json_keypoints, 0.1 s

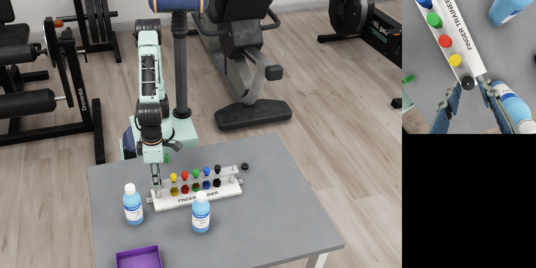R 410 -65 1009, 0 0 -100, 98 -18 0, 39. Base. Camera 1325 -162 2034, -72 20 -67, 26 97 1
{"arm": {"points": [409.1, -65.3, 1129.4, 380.5, -59.6, 1009.2, 438.7, -70.4, 1009.5]}, "base": [0.0, 0.0, 0.000]}

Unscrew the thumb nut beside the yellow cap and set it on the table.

{"arm": {"points": [408.9, -65.1, 1129.4, 392.0, -58.7, 1009.3, 427.1, -71.2, 1009.5]}}
